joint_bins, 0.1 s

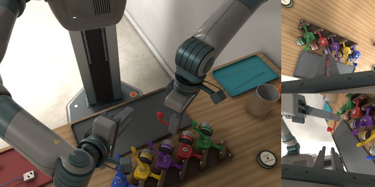R joints 93 14 -101 56 -21 94 -10, 598 33 207, -68 57 -47, 35 -31 -89, 20. L joints 117 32 -120 99 -71 64 99, 647 159 165, 10 -11 -99, 65 -75 15, 9. Torso joints 720. Camera 985 -37 825, -58 16 -80, 26 97 0

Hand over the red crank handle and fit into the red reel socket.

128 128 128 128 128 128 128 40 126 125 125 120 131 131 120 0 128
